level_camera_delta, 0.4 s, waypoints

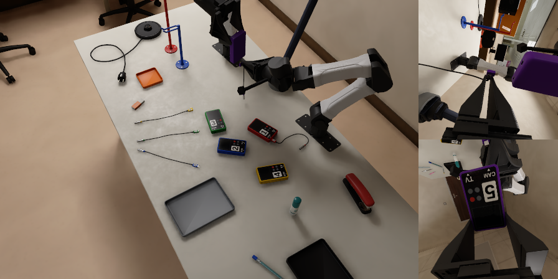R 82 804 1037, 69 22 -69, 71 -2 70, 65. L 122 936 1047, -47 18 87, -7 -98 16, 10. Camera 1178, -1 80 60, 100 1 0

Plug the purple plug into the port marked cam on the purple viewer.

R500500500500500500490 L500500500500500500490
